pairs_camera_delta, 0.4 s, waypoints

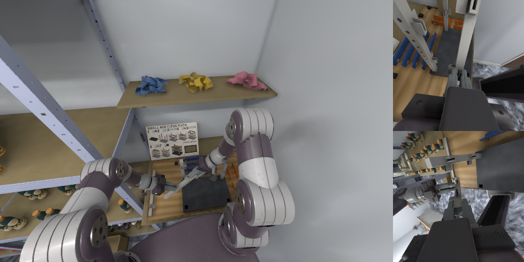R -10 230 688, -62 63 47, 77 38 51, 20. L -131 325 754, 74 40 53, 14 68 -72, 10. Base. Camera 979, 0 -72 -69

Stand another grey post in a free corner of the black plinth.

R: position x=+0 y=+0 z=+0 rotation rx=+0.0 ry=+0.0 rz=+0.1 grip=-20 | L: position x=+1 y=+0 z=+0 rotation rx=-0.1 ry=+0.0 rz=+0.0 grip=+16
